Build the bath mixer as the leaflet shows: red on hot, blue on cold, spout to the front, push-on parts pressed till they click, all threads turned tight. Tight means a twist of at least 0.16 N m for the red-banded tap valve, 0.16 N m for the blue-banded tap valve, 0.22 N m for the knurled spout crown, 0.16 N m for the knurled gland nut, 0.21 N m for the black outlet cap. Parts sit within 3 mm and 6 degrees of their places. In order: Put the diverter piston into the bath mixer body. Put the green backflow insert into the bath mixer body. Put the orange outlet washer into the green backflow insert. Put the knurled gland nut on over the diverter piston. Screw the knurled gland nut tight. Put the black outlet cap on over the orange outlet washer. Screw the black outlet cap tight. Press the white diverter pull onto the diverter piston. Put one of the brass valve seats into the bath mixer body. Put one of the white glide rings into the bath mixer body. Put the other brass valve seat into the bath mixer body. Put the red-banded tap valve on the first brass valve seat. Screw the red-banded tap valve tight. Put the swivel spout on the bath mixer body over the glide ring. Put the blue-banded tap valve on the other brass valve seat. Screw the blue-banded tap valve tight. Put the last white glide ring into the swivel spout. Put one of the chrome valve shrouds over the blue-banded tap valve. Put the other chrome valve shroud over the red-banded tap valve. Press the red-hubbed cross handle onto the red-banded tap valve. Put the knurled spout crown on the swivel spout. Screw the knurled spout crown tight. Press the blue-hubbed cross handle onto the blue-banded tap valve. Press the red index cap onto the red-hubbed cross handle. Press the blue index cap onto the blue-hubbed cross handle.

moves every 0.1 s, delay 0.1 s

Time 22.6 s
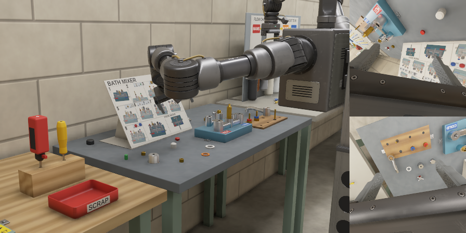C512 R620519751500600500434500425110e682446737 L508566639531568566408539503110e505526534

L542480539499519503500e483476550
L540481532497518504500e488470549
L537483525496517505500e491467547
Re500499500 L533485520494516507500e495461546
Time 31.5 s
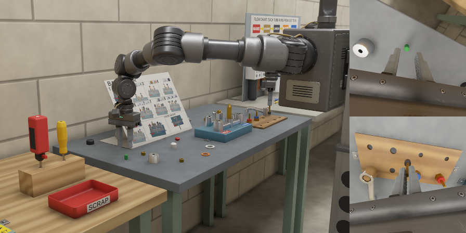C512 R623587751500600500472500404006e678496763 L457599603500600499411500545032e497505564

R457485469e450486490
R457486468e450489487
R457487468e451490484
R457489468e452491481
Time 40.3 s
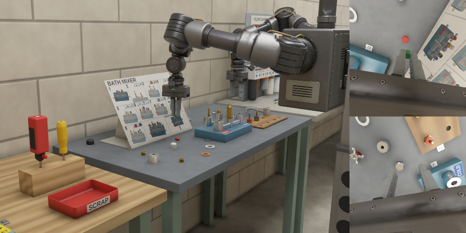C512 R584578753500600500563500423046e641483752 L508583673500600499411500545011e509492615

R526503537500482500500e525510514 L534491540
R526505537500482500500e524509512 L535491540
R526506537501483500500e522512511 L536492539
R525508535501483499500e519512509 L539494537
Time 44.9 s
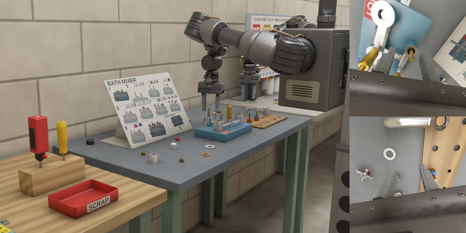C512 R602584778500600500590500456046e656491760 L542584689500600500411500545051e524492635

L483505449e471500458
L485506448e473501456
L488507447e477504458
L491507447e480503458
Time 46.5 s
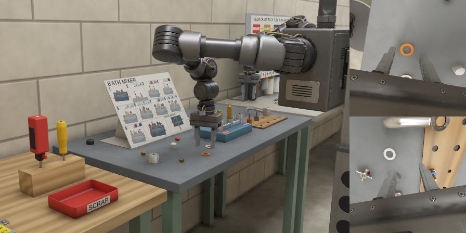C512 R602584778500600500590500456046e656491760 L532603617500600499411500545051e497504578

L500500500
L501509501
L502518502
L502518501
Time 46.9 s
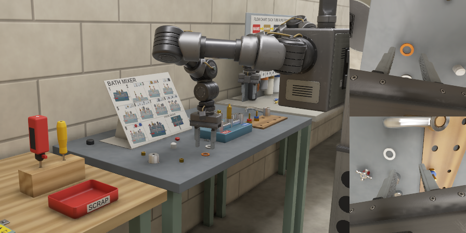C512 R602584778500600500590500456046e656491760 L532606618500600499411500545051e497508579

L500512501
L500505500
hold
hold
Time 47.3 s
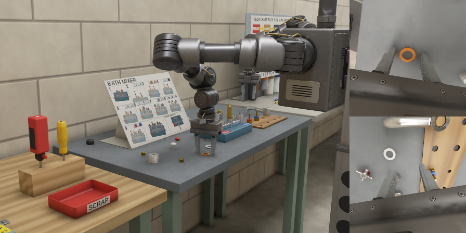C512 R602584778500600500590500456046e656491760 L532611618500600499411500545051e497511580

L500499500500500500473
hold
hold
hold
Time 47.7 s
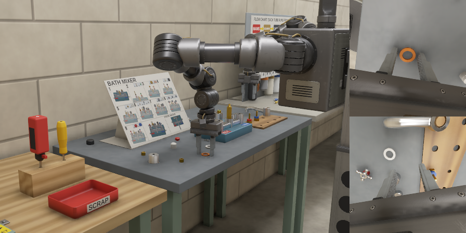C512 R602584778500600500590500456046e656491760 L532611618500600499411500545035e497511580

hold
hold
L500499500500500500493
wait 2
L500488502
L500475507
L499465518500501500500
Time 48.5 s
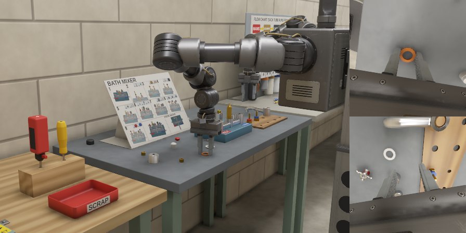C512 R602584778500600500590500456046e656491760 L532610618500600499411500545031e497510580

L500460529e505465520
L505458535500501500500e509463528
L512459536500502500500e511466531
R500499500 L521462531e514469533
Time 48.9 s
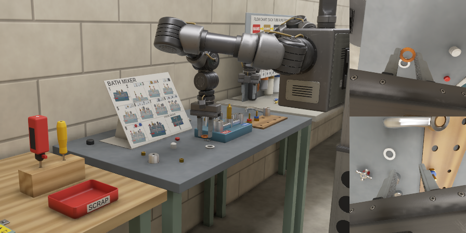C512 R602584778500600500590500456046e656491760 L534591631500600500411500546031e500492591

L530463527500501500500
L537466521500502500500
L542468519
L544471518500501499500
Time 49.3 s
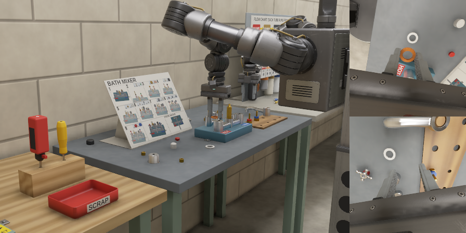C512 R602584778500600500590500456046e656491760 L545578641499600500412500548031e506482602

L542475518500501499500
L533485516e524483528
L523494514500501500500
L512498508
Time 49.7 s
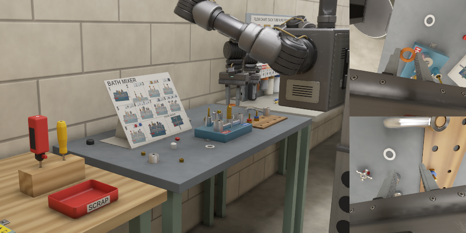C512 R602584778500600500590500456046e656491760 L563568648500600499413500549031e517472616

hold
L499499500
hold
hold
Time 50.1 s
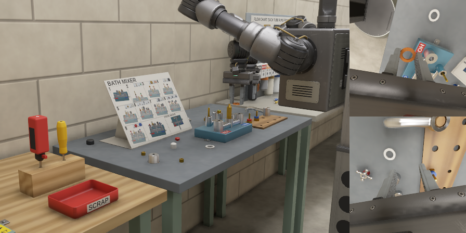C512 R602584778500600500590500456046e656491760 L566568650500600500413500550031e520472619

hold
B504500500
B517500500
B531500501
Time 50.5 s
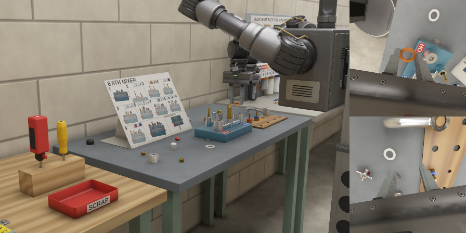C512 R602584778500600500590500456046e656491760 L565567650500600500413500550031e519472619

B539500501
B536500500
B523500500
B508500496
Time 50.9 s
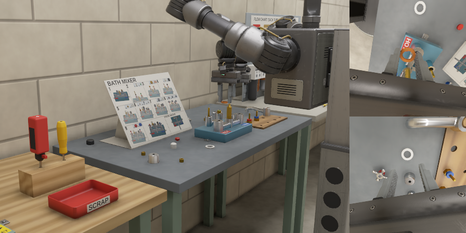C512 R588585790501600500590499456046e643491771 L551568662500600499413501550031e507472630

B500500485
B498500473
R507496497 B499500473
B500500485
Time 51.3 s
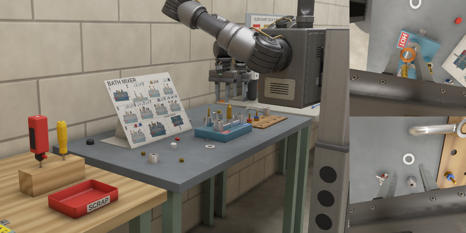C512 R596584790500600500588500452046e651491771 L554567664500600500415500553031e508471636

R492505504 B508500497
B523500502
L497500499500500499500 B538500501
B548500501
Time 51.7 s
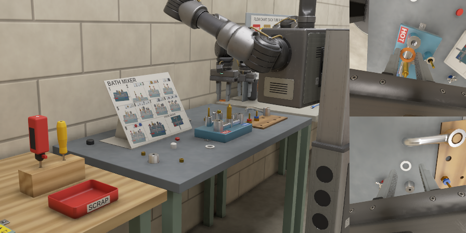C512 R598584795500600500587500450046e650491773 L552568670500600500417500556031e505472642

B552500501
B550500501
B541500501
B527500501
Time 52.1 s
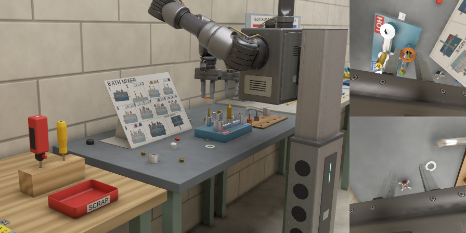C512 R579585813500600500587500450046e631491791 L535568688500600499417501555031e486472660

R504495496 B512500500
L505496496
hold
hold
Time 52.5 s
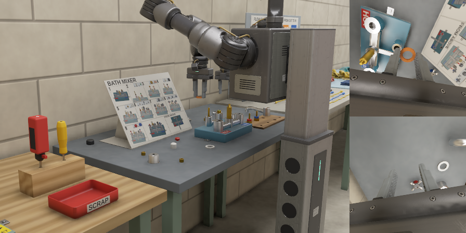C512 R577584815500600500587500450046e629491794 L532567690500600500417500555031e484472662

hold
hold
hold
hold
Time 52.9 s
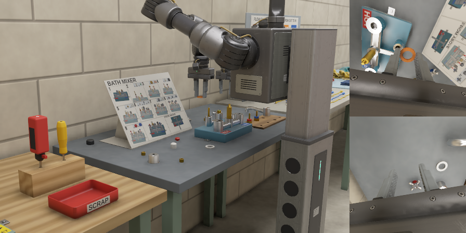C512 R576585815500600500587500450046e630491794 L531568690500600499417501555031e484472662

hold
hold
L505507506
L512514512500501500500
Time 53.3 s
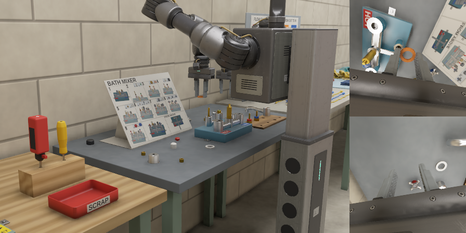C512 R577584815500600500587500450046e630491794 L532567690500600500417500555031e484472662

L523517521500502500500
L531517529
L535514533500502500500
L536511533
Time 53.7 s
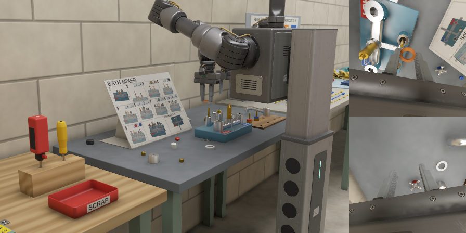C512 R577584815500600500587500450046e630491794 L541575698500600499418501557031e492478674

L530512527501502500500e531510528
L522513520e523510520
L511514510e512511512
L503513503
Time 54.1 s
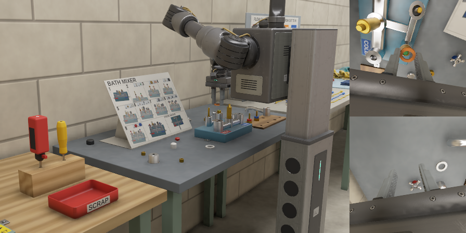C512 R577584815500600500587500450046e630491794 L554581710500600499419500559031e505483687

L500507500
hold
hold
hold
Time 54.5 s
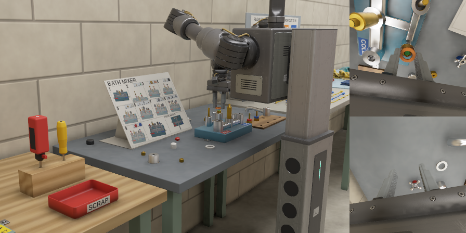C512 R577584815500600500587500450046e630491794 L555585711500600500419500559031e506486688

L500499500
L500501500
L501503500
L501503500
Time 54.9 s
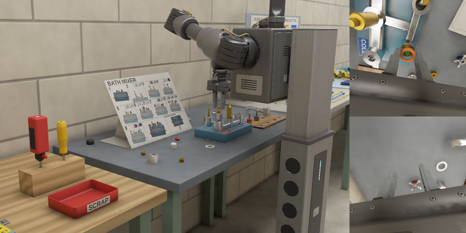C512 R577584815500600500587500450046e630491794 L555585711500600500419500559031e506486689

L500503500
L500503500
L500503499
L500502499
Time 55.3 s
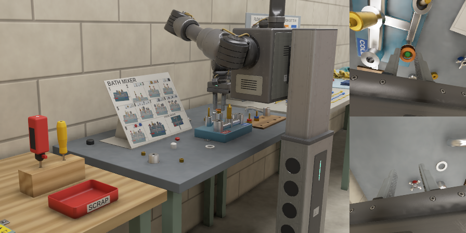C512 R577584815500600500587500450046e630491794 L555587711500600500419500559031e506488689

L500503500
L500504500
L500504500
L500503500
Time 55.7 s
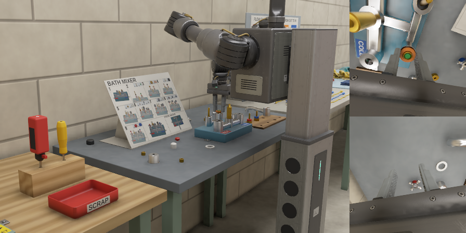C512 R577584815500600500587500450046e630491794 L555589711500600500419500559031e506490690

hold
hold
L500499499
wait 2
R496504491500494500500 L500499500500500500516
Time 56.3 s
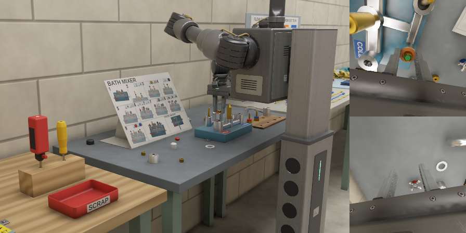C512 R577584815500600500587500450046e630491794 L555590711500600500419500559031e506491690

R491508482500487500500
R488509476500483500500
R487508474500482500500 L499497500500500500517
R486507473500481500500e489506499 L499487500
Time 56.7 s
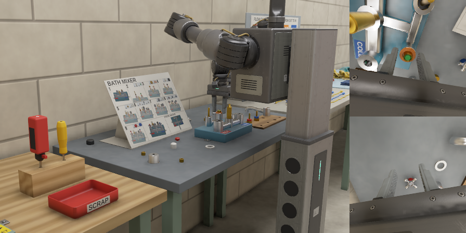C512 R573587809500600500593500464046e627492793 L555590711500600500419500559047e506491690

R486505473500481500500e489508499 L497476499
R486504472500481500500e488504498 L487469494
R486503472500482500500 L475466488
R486502472500482500500 L463472483
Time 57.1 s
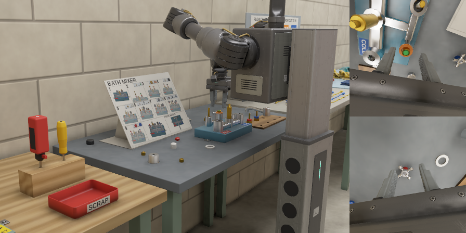C512 R567590797500600500600500493046e622494793 L553581710500600500419500559050e504484686

R486502472500481500500 L456481479
R485502472500481500500 L454487476501500499500
R485501472499482500500 L455490475e462493454
R486500472499482500500 L456493473501500499500e467495453
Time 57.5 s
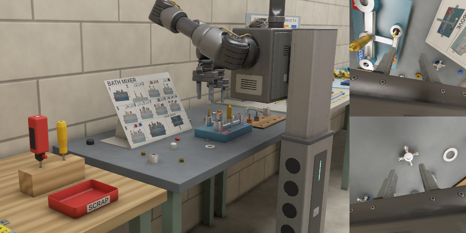C512 R560592784500600501597500524046e613494790 L532572701501600501419500559050e484476665

R487501472500481500500 L457494471501500499500e467498449
R486501472500482500500 L457495469502500499500e470501446
R486501472500482500500 L458496468502500499500e474502444
R486501472500481500500 L459497467501500499500
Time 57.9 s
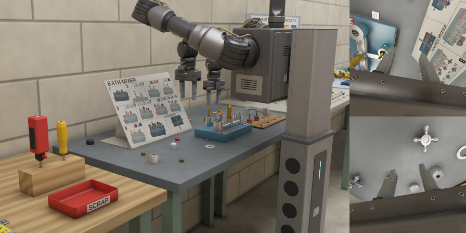C512 R554593773500600500588500547046e606494787 L516570690503600503419500559050e474476648

R486502472500481500500 L459497466501500499500
R487503473500482500500e478498487 L460496466501500499500
R487505474500482500500 L460496465501500499500
R490509480500485500500 L461497465502500499500
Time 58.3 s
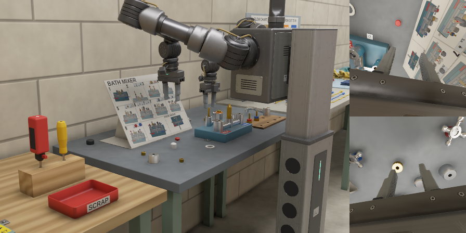C512 R547594760500600501569500572046e594493781 L495569674505600506420501559050e463480616

R494514487499490500500 L461497465e498510443
R498509495499495500500 L461497466501500500500e502509447
L462497467501500499500e504512451
L461497467502500499500e506513456
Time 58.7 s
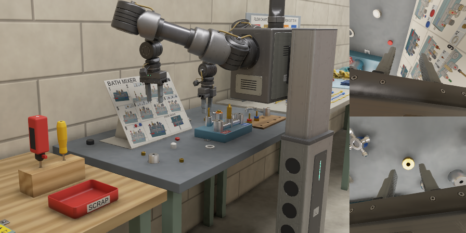C512 R545599755501600500559500581046e591496779 L480568661506599508420500559050e463484598

R500499500 L459498467
L457499469501500500500
L456500473501500499500
R500499500 L453501478501499499500
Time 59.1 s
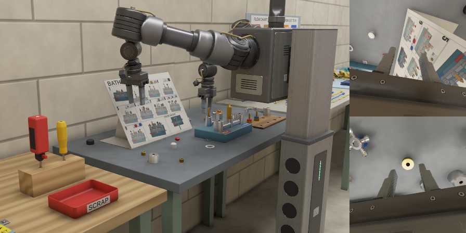C512 R545599755500600500559500581046e591496779 L460568645509599511420501560050e465491578

L451503483501499500500
L450506491501500500500e496499511
L449511499501500500500e492498524
L451515509502500500500e489500535
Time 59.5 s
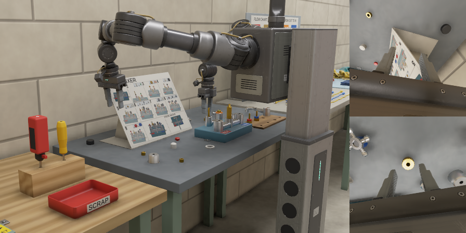C512 R545599755500600500559500581046e591496779 L438570639511598513419501559050e464492582

L454520517502500500500
L459526522501500500500
L465532524
L473539522
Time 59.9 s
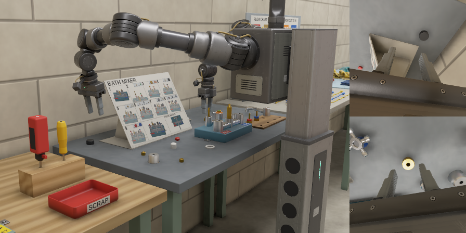C512 R545599755500600500559500581046e591496779 L422578645513598515419501559050e460495596

L481542518
L490536511
L497527506
L500515503
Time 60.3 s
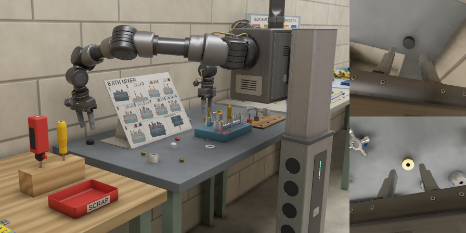C512 R545599755500600500559500581046e591496779 L413597652512598515419501559050e458508613

hold
L501499502
hold
hold
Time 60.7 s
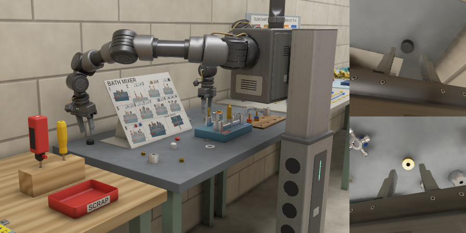C512 R545599755500600500559500581046e591496779 L413599652512598515419500559050e458508613

hold
R500509501
R501520501
R501521501
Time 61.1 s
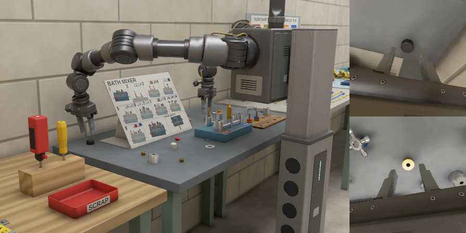C512 R545602755500600500559500581046e590500779 L413599652512598515419500559050e458508613

R500516500
R500509500
R500505500
hold
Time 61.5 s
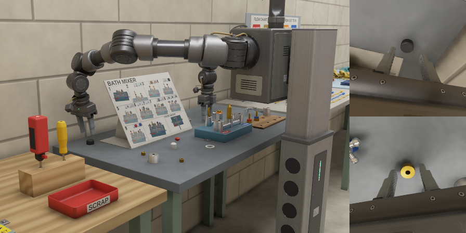C512 R545608755500600500559500581046e589504779 L413599652512598515419500559050e458508613

hold
R501499500500500500473
hold
R500499500
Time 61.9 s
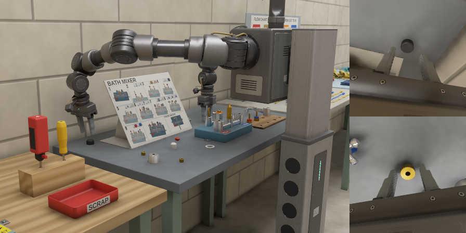C512 R545609755500600500559500581046e589504779 L413599652512598515419500559050e458508613

hold
hold
hold
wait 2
R500489498500496500500
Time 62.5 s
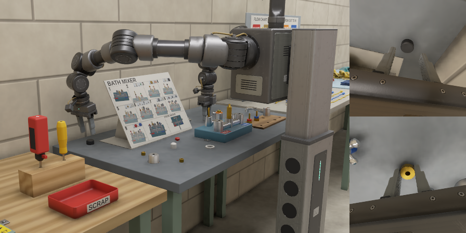C512 R545609755500600500559500581028e589504779 L413599652512598515419500559050e458508614

R500480496500491500500
R500475491500487500500e498478495
R500475485500484500500e497475493
R500476481500482500500e495479491
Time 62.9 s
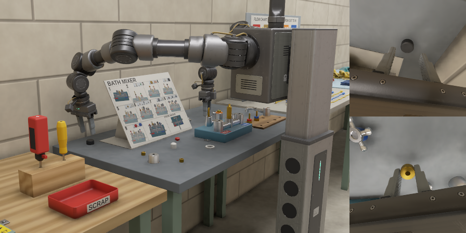C512 R545601753500600500546500589028e589498778 L413599652512598515419500559050e458508614

R499478479500482500500
R499479477500482500500
R499481476500482500500
R499482475500482500500
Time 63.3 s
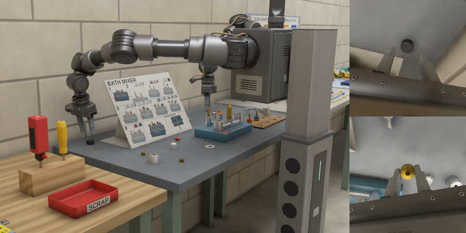C512 R544592743500600500520500598028e587490774 L413599652512598515419501559050e458508614

R499483475500482500500
R499484474500482500500
R499484474499482500500
R499485474499482499500
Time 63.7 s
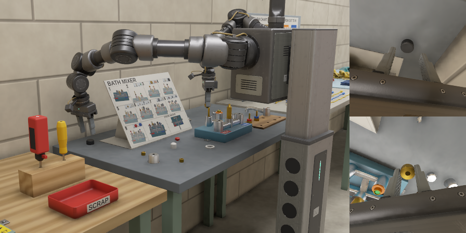C512 R543585732500600501493499600028e583484768 L413599652512598515419500559050e458508614

R499485473500482500500
R499486473500482500500e490485481
R499486473500482500500
R499487472500482500500
